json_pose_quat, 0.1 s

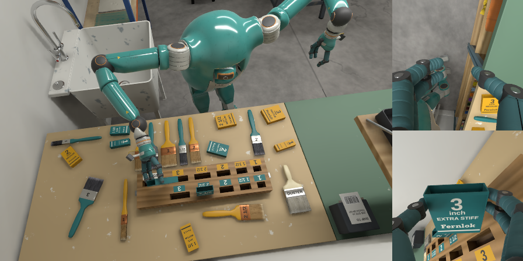R 545 -507 156, 93 -4 -36, -33 -50 -80, 79, tips 0 -49 146, 12 47 146, -12 46 147. L 276 422 177, -1 1 -100, 99 -16 -1, 41, tips 0 29 146, 12 -29 147, -12 -29 147. Base. Camera 842 -411 1010, -46 14 -88, 37 93 -5
{"right": {"position": [0.545, -0.507, 0.156], "rotation": [0.267, -0.710, 0.420, -0.498], "gripper": 0.079, "thumb": [0.000, -0.049, 0.146], "index": [0.012, 0.047, 0.146], "middle": [-0.012, 0.046, 0.147]}, "left": {"position": [0.276, 0.422, 0.177], "rotation": [0.005, -0.761, -0.649, 0.000], "gripper": 0.041, "thumb": [0.000, 0.029, 0.146], "index": [0.012, -0.029, 0.147], "middle": [-0.012, -0.029, 0.147]}, "base": [0.000, 0.000, 0.000]}

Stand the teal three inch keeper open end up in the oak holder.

{"right": {"position": [0.570, -0.485, 0.162], "rotation": [0.145, -0.761, 0.269, -0.572], "gripper": 0.064, "thumb": [0.000, -0.044, 0.146], "index": [0.012, 0.043, 0.147], "middle": [-0.012, 0.042, 0.147]}, "left": {"gripper": 0.042, "index": [0.012, -0.029, 0.146], "middle": [-0.012, -0.029, 0.146]}}
